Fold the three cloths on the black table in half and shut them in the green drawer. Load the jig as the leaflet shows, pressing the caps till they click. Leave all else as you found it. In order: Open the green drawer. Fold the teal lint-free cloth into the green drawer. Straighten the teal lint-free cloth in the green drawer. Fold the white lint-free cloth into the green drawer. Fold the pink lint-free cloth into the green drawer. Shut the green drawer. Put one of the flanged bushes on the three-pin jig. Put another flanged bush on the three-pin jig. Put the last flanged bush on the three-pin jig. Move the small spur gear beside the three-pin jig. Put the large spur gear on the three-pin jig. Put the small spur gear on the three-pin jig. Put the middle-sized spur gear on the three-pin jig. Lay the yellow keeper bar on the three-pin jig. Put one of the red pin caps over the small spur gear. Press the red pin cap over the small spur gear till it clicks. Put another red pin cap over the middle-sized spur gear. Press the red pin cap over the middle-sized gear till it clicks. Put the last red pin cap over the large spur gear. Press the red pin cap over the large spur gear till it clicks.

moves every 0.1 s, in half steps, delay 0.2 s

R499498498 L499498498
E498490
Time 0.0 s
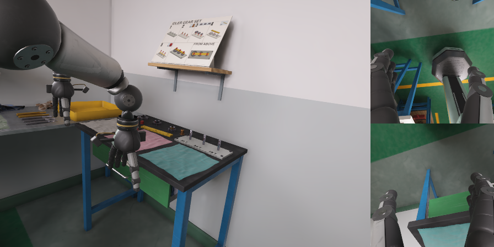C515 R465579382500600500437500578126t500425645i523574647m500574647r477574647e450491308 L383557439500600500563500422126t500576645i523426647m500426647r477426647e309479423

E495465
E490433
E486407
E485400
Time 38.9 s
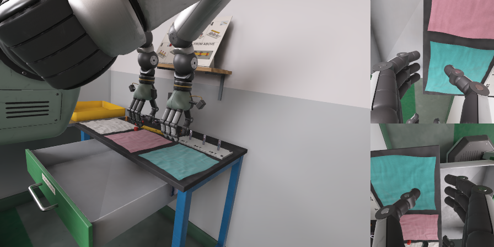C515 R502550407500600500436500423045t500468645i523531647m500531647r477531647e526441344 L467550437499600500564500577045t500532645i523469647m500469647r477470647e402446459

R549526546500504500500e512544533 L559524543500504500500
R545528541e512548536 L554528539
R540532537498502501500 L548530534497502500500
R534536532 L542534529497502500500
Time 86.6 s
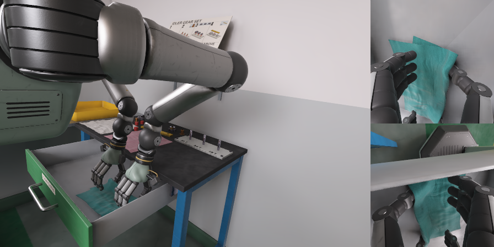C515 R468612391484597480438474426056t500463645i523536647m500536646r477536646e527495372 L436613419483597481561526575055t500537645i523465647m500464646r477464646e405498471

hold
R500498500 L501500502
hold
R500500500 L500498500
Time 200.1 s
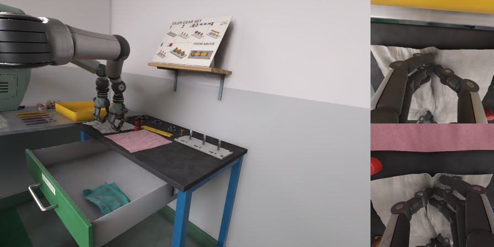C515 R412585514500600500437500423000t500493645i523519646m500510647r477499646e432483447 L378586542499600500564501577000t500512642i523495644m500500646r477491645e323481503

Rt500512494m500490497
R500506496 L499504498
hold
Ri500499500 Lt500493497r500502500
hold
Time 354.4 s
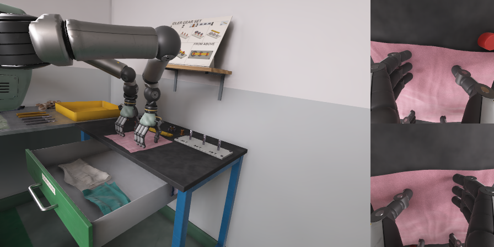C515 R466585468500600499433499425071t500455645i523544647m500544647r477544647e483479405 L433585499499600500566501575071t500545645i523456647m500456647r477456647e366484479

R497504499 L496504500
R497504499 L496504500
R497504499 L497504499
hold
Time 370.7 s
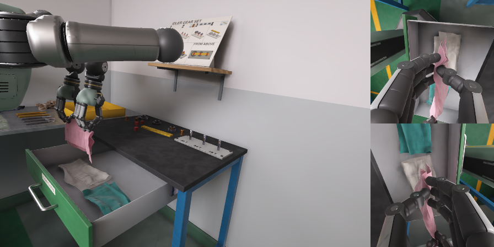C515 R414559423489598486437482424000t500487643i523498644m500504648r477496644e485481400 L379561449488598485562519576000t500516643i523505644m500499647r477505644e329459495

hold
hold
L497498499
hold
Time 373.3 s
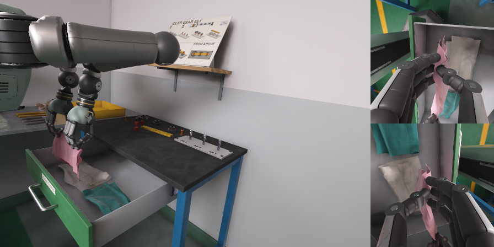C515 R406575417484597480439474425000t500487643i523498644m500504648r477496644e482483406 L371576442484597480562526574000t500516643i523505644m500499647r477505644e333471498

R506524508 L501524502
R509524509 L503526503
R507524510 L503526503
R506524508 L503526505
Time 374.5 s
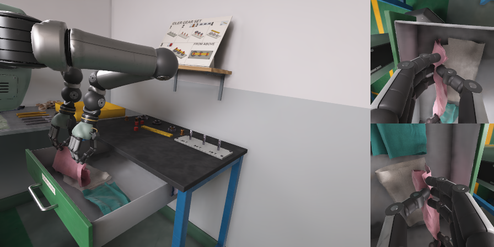C515 R409591419484597480439474425000t500487643i523498644m500504648r477496644e482494407 L373591444484597480562526574000t500516643i523505644m500499647r477505644e337482499

hold
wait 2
R501500502500502500500 L500502500
R505502506 L502504504
R507504510 L505508506
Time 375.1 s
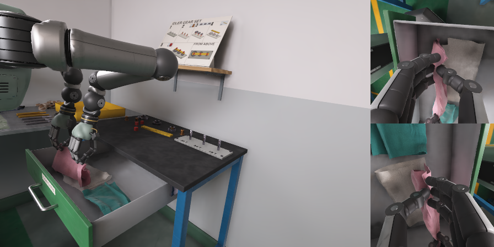C515 R409591419484597480439474425000t500487643i523498644m500504648r477496644e482494407 L373591444484597480562526574000t500516643i523505644m500499647r477505644e337482499

R509508514501500502500 L509512509
R511512515e501500497 L509516511e509502496
R510516513 L510518513e509504496
R509518514 L510518513
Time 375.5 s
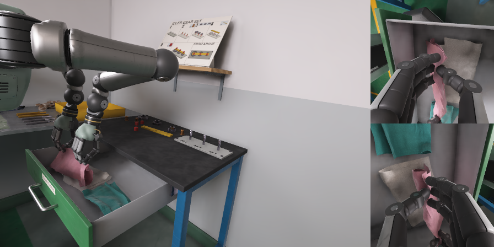C515 R411593422483597480438474426000t500487643i523498644m500504648r477496644e483495406 L375594446484597480562526574000t500516643i523505644m500499647r477505644e338484499

R508520512 L509518514
R509520514 L509518514
R510520513 L510518513
R510518513 L510516513
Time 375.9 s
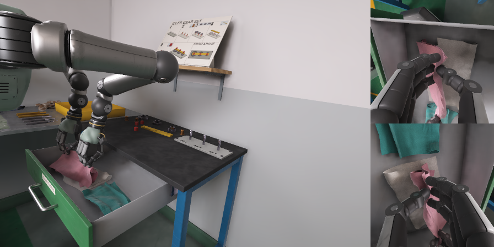C515 R413597425483597480438474426000t500487643i523498644m500504648r477496644e483496406 L377598449484597480562526574000t500516643i523505644m500499647r477505644e339485498

R510518513 L510516513
R509518514 L510518513
R510518513 L510518513
R510518513 L510516513
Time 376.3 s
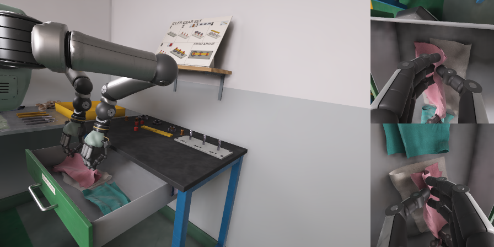C515 R416601428483597480438474426000t500487643i523498644m500504648r477496644e483499406 L379602452484597480562526574000t500516643i523505644m500499647r477505644e341488497

R511518515 L511516515
R511518515 L511516515
R509518514 L510516513
R508516512 L508516512
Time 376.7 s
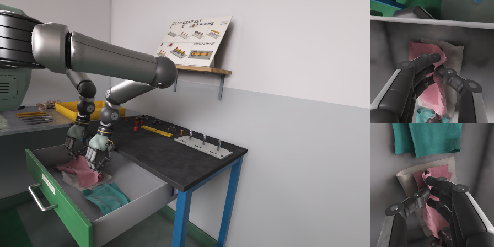C515 R419606432483597480438474426000t500487643i523498644m500504648r477495644e482501407 L383606456484597480562526574000t500516643i523505644m500499647r477505644e342490497

R508514512 L507514510
R506510508 L506510508
R503506505 L504506505
R500502500
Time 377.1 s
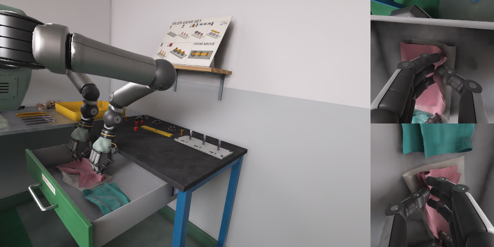C515 R421610435483597480438474426000t500487643i523498644m500504648r477495644e481502408 L385610458484597480562526574000t500516643i523505644m500499647r477505644e344493496

hold
hold
hold
R499500503501500497500 L498498501502500499500
R502500504503500497500 L501500502503500497500
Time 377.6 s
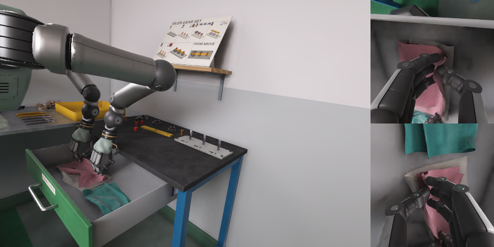C515 R421611435483597481438474426000t500487643i523498644m500504648r477495644e481503408 L385610459484597480562526574000t500516643i523505644m500499647r477505644e344493496

R503500505506500495500 L502500504505500496500
R503500507507500492500 L502500504506500495500
R503500507507500492500 L503500505508500494500
R503500507507498492500 L503500505507500492500
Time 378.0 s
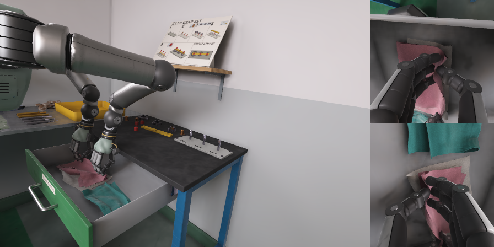C515 R422611436485597483438477425000t500487643i523498644m500504648r477495644e481503408 L386611459485597482562523575000t500516643i523505644m500499647r477505644e344493496

R504500505506500495500 L502498504506500495500
R502500504505500496500m500492496 L499498503m500506497
R500500500t500501499i500508501m500500498r500508502 L498500501502500499500t500503500i500489503m500495500r500489503
Rt500490501i500517502m500515500r500521503 Lt500517502i500471504m500479501r500471504
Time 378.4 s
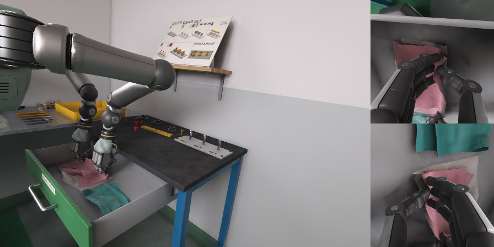C515 R423611438490599488437485424000t500487643i523498644m500504648r477495644e481503409 L387611461490599487563516576000t500516643i523505644m500499647r477505644e343493496

Rt500482501i500529502m500524499r500533502 Lt500527502i500460503m500466501r500460503
Rt500481502m500521500r500527501 Lt500526502i500468501m500463500r500468501
Rt500487501i500519500m500517499r500518500 L499498498i500480499
Rm500509500r500509500 Lt500509500i500486499r500486499
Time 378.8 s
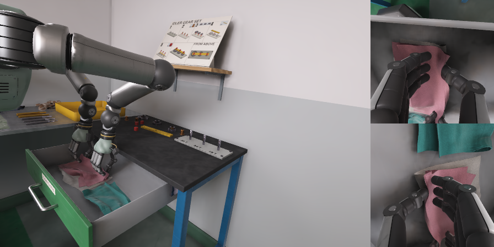C515 R424612438491599489437486424015t500481644i523512646m500514647r477512647e481503409 L387611461490599488563516576027t500527644i523483648m500483648r477483648e343493496

hold
Ri500502500m500502500 Lr500493499
hold
hold
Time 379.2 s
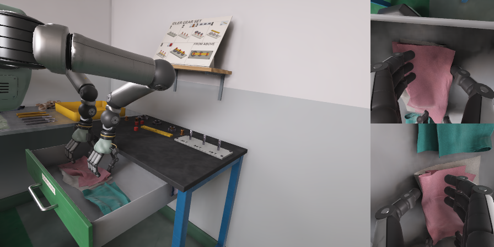C515 R423612438491599489437486424044t500469645i523530646m500530647r477530647e481503409 L387611461490599488563516576069t500544645i523460647m500458647r477460647e343493496

hold
R497484499e501486502 L498494501
R496466495e504478498 L501490502
R497444493e507468492 L502484504501500497500
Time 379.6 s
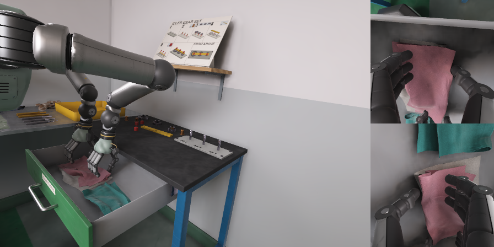C515 R423611438491599489437486424045t500468645i523531646m500530647r477530647e481503409 L387611461490599488563516576070t500544645i523458647m500457647r477457647e344493496

R498428492503498501500e511454486 L504480505
R499408489 L504476505
R502398486500496500500 L501474502502500499500
R503410488499494498500 L499472498
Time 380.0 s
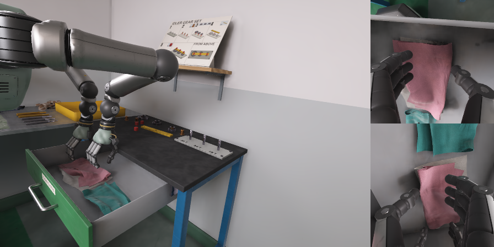C515 R423598437491599490438487423045t500468645i523531646m500531647r477530647e483495407 L388607462491599489563515576070t500544645i523458647m500457647r477457647e343490496

R504426494502490499500e499442487 L497472497501502497500
R509444505505482497500e496438491 L496474495501504497500
R517456514508474494500e495450494 L497472493
R526464523508468494500e499466489 L494472487502502499500
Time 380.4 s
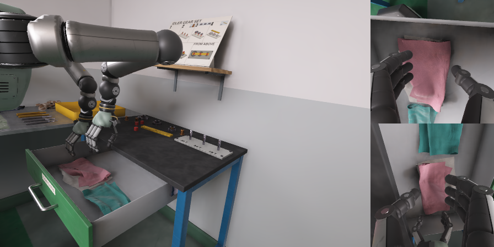C515 R425579435492599491443488419045t500468645i523531646m500531647r477530647e485482402 L388601462492599490564513576070t500544645i523458647m500457647r477457647e342486497

R537468532510468493500 L493472485502502499500
R544474537510468493500 L492472484502504499500
R545474541513468494500 L492472482
R543478540513470494500 L492476482502502499500
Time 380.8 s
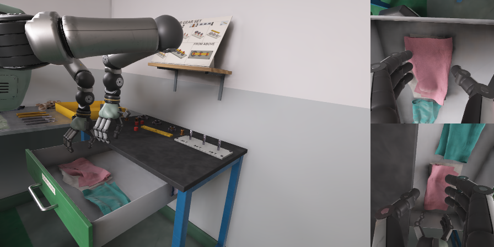C515 R432572441498600497463497407045t500468645i523531646m500531647r477530647e484473399 L387596459493599491566512575070t500544645i523458647m500457647r477457647e341482497

R539480537512470492500 L492476482503502497500e502480495
R530482528509468491500 L491480480501504497500
R521482521509468491500 L492482482
R515484519510470489500 L492486482502502499500
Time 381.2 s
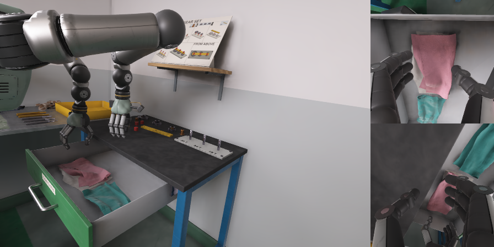C515 R441568450502600506486506401045t500468645i523531646m500531647r477530647e485471395 L386590455494600493567509573070t500544645i523458647m500457647r477457647e340478496

R515482517509470487500 L491488480502504499500t500502500i500498500m500498500r500499500
R513484514509470485500e496484500 L493490479502504499500t500505500i500494500m500495500r500495500
R513484514509470485500 L493492479501504497500t500509500i500491500m500491500r500492500
R513484514507470486500 L491492480501504497500t500511500i500489500m500489500r500489500
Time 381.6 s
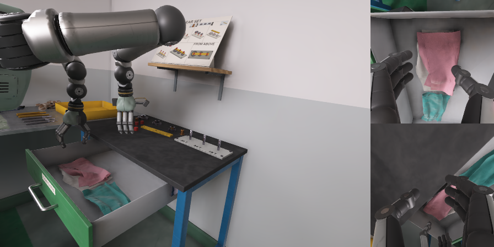C515 R446564454508599514510513401045t500468645i523531646m500531647r477530647e485469393 L384587451494600494569508572071t500545645i523457647m500456647r477457647e341476496

R510484513507470486500 L491492480502506499500t500512500i500488500m500488500r500488500
R510486513507470486500 L493492479502506499500t500513500i500488500m500488500r500488500
R512486512509470487500 L492492477501504497500t500511500i500488500m500488500r500488500
R511486510509470487500 L491494476501504497500t500514499i500488499m500489499r500488499
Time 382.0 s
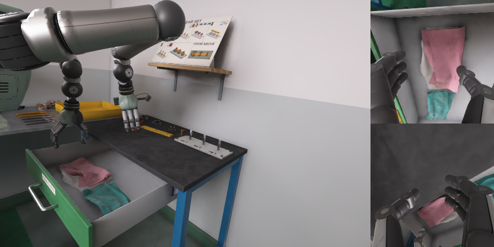C515 R449561457515596522535516408045t500468645i523531646m500531647r477530647e485466392 L383586447495600495572507569094t500556645i523444647m500444647r477444647e343475494

R509486511507470486500 L491494476502506499500t500511500i500490499m500490499r500488499
R508488512507470486500 L490494474502504499500t500509501i500491500m500492500r500491500
R508488512509472487500e505498482 L490494474501504497500t500505500i500494500m500494500
R509488509509470487500 L490494474501506497500t500504499
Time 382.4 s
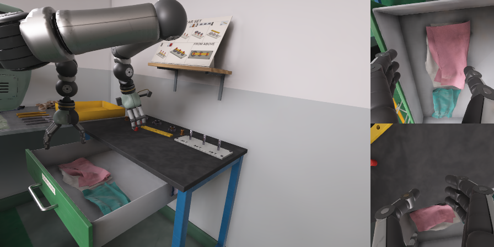C515 R452558460518593531557516419045t500468645i523531646m500531647r477530647e486466389 L382585442496600496574505567122t500570645i523431647m500431646r477430646e345474493

R507488506507470486500 L490494474501506497500t500503499
R505490506507470486500 L489496472502504499500
R504490509509470487500 L489496472502504499500
R505492506509470487500 L488496470501504497500
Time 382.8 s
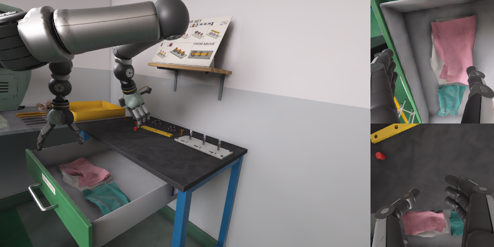C515 R454556463519589541575513435045t500468645i523531646m500531647r477530647e487467384 L380584436498600497577503564126t500575645i523426647m500426647r477426647e348474491

R502494504507470486500 L490496469501504497500
R502494504507470486500 L488498470502506499500e524494480
R502494504509470487500 L488498470502506499500
R501496502508474488500 L489498472501504497500
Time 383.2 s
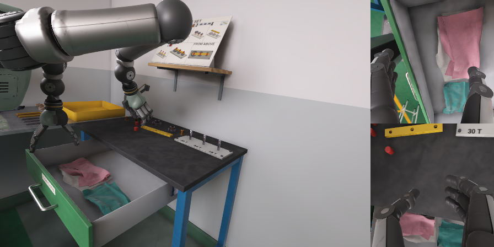C515 R456555464518585550589508455045t500468645i523531646m500531647r477530647e490470378 L378583429499600498579502561126t500576645i523426647m500426647r477426647e353474488

R498498501506476489500 L490498474501504497500
R496498502505480491500 L493498479
R497498499504488494500 L493498485
hold
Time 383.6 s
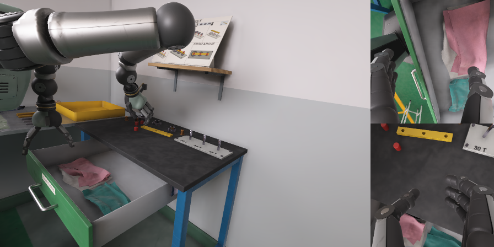C515 R456554465515581557596501474045t500468645i523531646m500531647r477530647e491474371 L377583424500600500581500558126t500576645i523426647m500426647r477426647e358473484

R497498499500498500500 L497500497
hold
hold
L499508498502502499500
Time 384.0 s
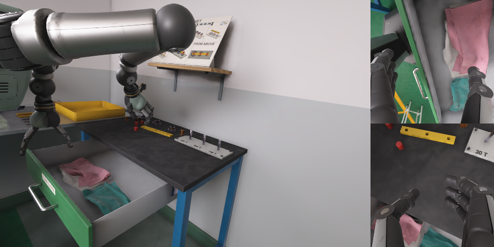C515 R456554465513580559597500478045t500468645i523531646m500531647r477530647e492475368 L376583422500600500581500558126t500576645i523426647m500426647r477426647e359474483

L497518499503502497500
L498530501503500497500
L501540502505500496500
L500544500504500494500
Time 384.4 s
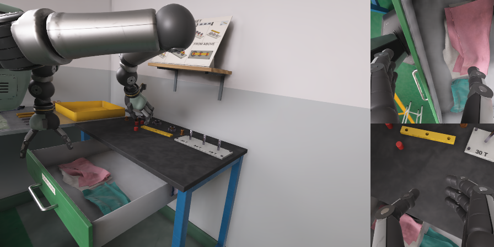C515 R456554465513580559597500478045t500468645i523531646m500531647r477530647e492476368 L376585422501600501582499558126t500576645i523426647m500426647r477426647e360475482

L498544501504500494500
L498534501
L500522500503500497500e503534501
Re498494501 L501510502503500497500e496528511
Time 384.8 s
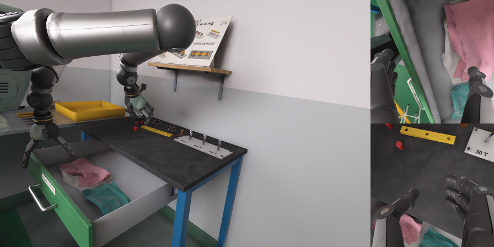C515 R456554465513580559597500478045t500468645i523531646m500531647r477530647e492475368 L377596423505600504581494558126t500576645i523426647m500426647r477426647e364482480

L503500505503500497500e492520510
L508494512504500494500
R497498499 L511494515505500491500
L513494518507500490500
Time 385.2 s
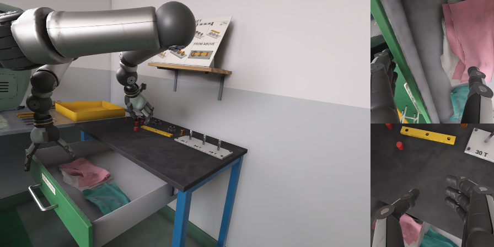C515 R456554465513580559597500478045t500468645i523531646m500531647r477530647e492474368 L378597424507600506581491558126t500576645i523426647m500426647r477426647e364488481

L515494522508502490500
L518494525510502489500i500507503
L521494530509502487500i500512505
L521494532509502487500i500515506m500505502
